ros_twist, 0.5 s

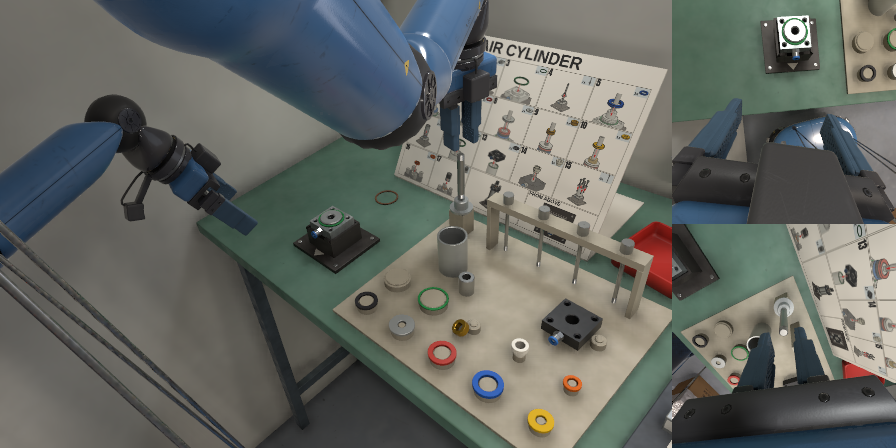R 631 -39 997, 0 0 -100, 93 -38 0, 26. L 353 204 955, 46 -19 -86, -39 -92 0, 94. Base. Camera -8 -416 1431, 53 58 -61, 64 -75 -15

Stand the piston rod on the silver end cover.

right_twist: {linear: {x: -0.001, y: 0.000, z: -0.048}, angular: {x: 0.00, y: 0.01, z: -0.01}}
right_gripper: {position: 0.026}
left_twist: {linear: {x: 0.000, y: 0.000, z: 0.000}, angular: {x: 0.00, y: 0.00, z: 0.00}}
left_gripper: {position: 0.094}
cmd_vel: {linear: {x: 0.000, y: 0.000}, angular: {z: 0.000}}
